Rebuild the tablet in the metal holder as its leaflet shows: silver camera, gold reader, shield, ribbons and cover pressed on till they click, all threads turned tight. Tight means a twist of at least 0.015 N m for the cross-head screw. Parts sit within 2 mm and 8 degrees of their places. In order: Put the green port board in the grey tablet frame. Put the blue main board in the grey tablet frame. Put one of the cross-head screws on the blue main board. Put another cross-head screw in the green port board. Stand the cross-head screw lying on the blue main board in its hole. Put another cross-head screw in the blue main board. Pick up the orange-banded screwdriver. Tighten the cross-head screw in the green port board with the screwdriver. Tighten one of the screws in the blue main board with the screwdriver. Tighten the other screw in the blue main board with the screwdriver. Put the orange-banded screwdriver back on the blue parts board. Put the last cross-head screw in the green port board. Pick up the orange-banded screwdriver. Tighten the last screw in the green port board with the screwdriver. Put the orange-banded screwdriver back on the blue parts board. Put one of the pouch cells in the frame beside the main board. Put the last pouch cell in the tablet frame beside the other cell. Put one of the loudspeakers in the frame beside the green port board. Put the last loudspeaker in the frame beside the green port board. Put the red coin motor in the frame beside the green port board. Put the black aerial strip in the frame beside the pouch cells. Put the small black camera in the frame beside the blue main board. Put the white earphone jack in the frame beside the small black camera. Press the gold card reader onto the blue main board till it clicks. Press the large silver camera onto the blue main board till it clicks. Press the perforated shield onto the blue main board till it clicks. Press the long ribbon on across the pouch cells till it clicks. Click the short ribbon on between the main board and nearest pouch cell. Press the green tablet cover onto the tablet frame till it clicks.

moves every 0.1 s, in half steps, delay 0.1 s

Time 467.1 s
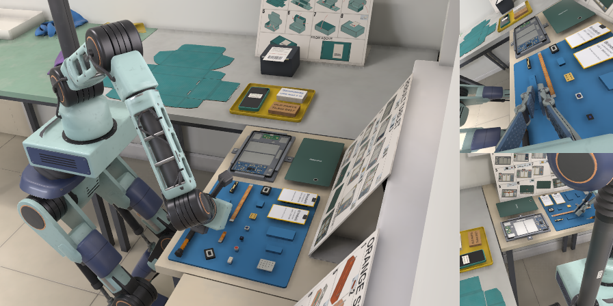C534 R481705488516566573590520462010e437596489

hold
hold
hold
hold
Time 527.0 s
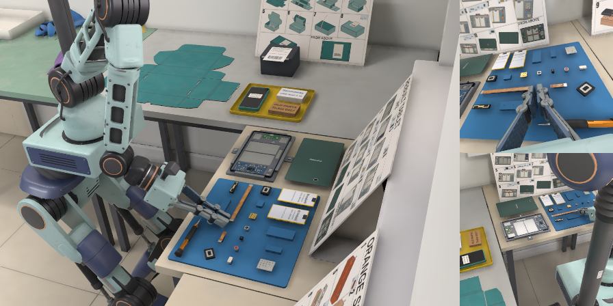C534 R480706482581556484481499402005e441582508

hold
hold
hold
hold
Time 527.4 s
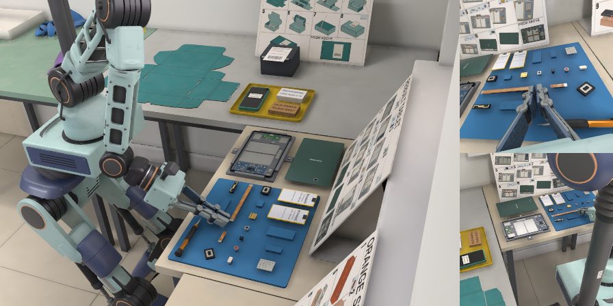C534 R480706482581556484481499402004e442582507

hold
hold
hold
hold
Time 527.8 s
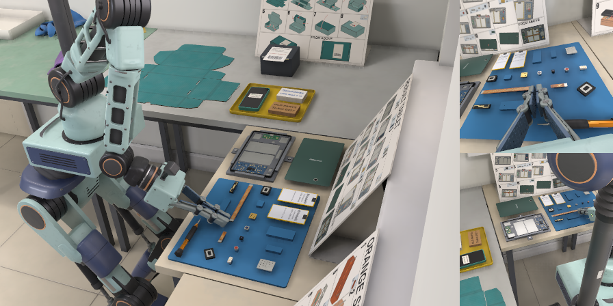C534 R480706482581556484481499402002e442582507

hold
hold
hold
hold
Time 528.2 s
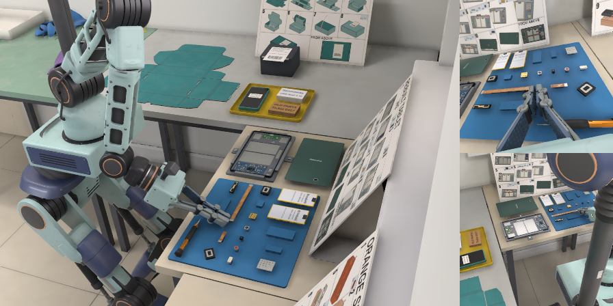C534 R480706482581556484481499402002e442582507

hold
hold
hold
hold
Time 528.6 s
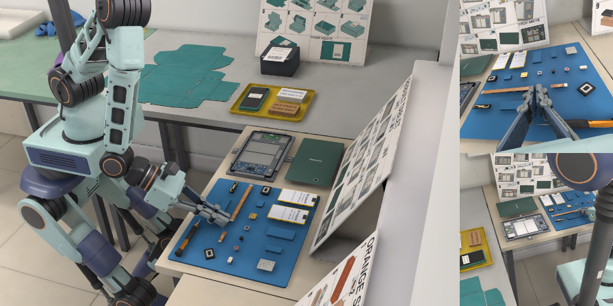C534 R480706482581556484481499402002e442582507

hold
R501502498e507502508
R501500498e512502512
R501498498e514502513
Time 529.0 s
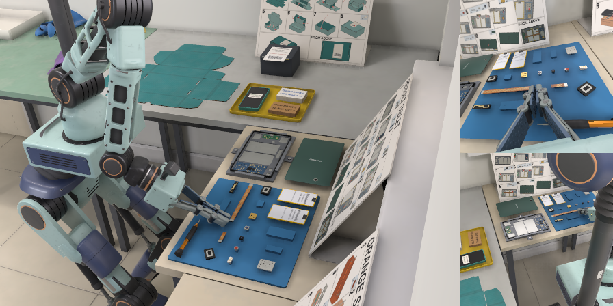C534 R480706482581556484481499402003e443583509

R503496499e512500512
R502492501e504496511
R500490500
hold
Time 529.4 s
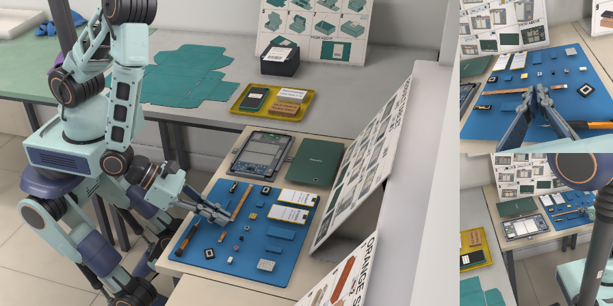C534 R480705482581556484481499402005e444582511

hold
hold
hold
hold
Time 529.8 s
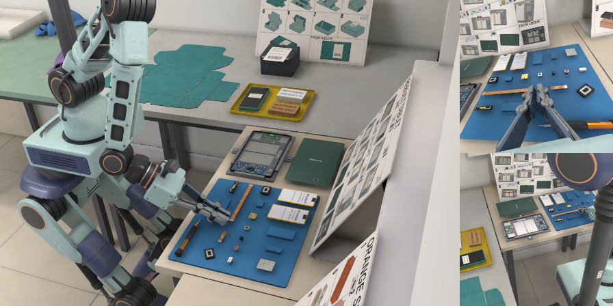C534 R480705482581556484481499402005e444582511

hold
hold
hold
hold
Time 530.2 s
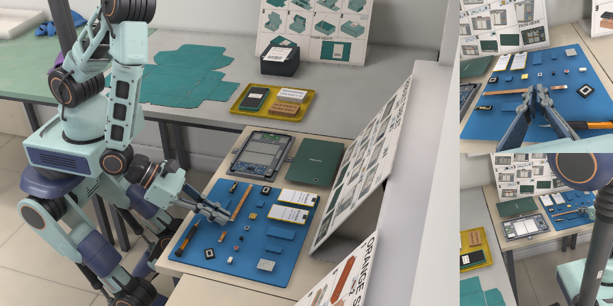C534 R480705482581556484481499402005e444582511

hold
hold
hold
R503500499504498511500
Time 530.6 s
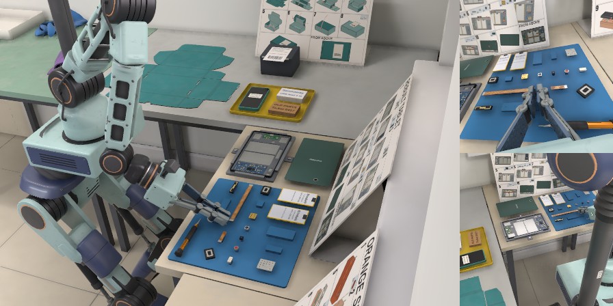C534 R480705482581556484481499402005e444582511

R504498497505496522500
R504496497505496527500
R503496499505496527500
R504496500503494526500
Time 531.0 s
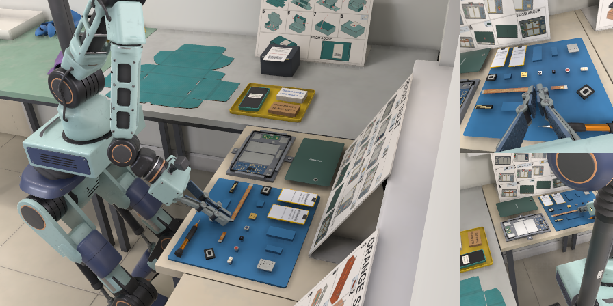C534 R481704482570570489484500401005e439573520

R504498500503494526500
R502498496501498516500
R501498498
hold
